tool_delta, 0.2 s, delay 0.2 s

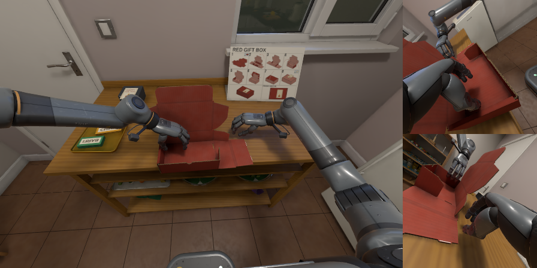R 170 513 488, -46 88 8, -86 -47 19, 16, tips 17 30 124, 25 63 125, 6 63 125, -14 63 121. L -108 483 379, 3 100 -1, -99 3 -16, 60, tips 17 -9 124, 27 -85 125, 6 -85 124, -16 -85 121. Base. Head -4 47. Camera 1405, 0 73 68, 100 0 0

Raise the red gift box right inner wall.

R500500500500499500499t500500500i500499500m500500500r500500500 L501497549498500498502t500501500i501499500m500499500r500499500 B500500500
